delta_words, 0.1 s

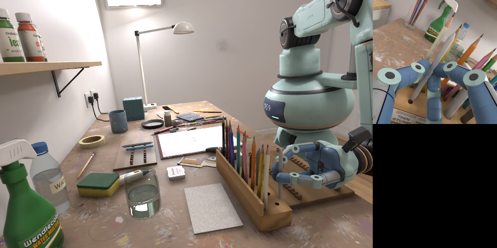R 164 223 351, -98 0 -19, -19 0 98, 3, tips 0 -15 149, 6 2 145, -7 2 145. Base. Camera 328, -2 30 95, 100 7 0

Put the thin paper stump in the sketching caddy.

R down 1 tipaway 0 close 3t500511495i495493496m504494497 B500500500
